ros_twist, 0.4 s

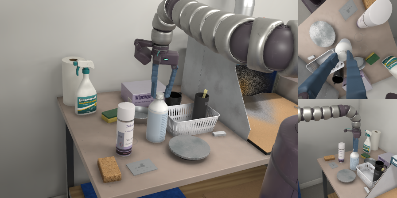R 714 90 214, 1 -1 -100, 41 91 0, 34. Camera -292 635 710, 81 -42 -41, -42 -90 9

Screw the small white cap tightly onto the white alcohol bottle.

twist: {linear: {x: 0.020, y: -0.018, z: -0.003}, angular: {x: 0.02, y: 0.00, z: -1.55}}
gripper: {position: 0.024}
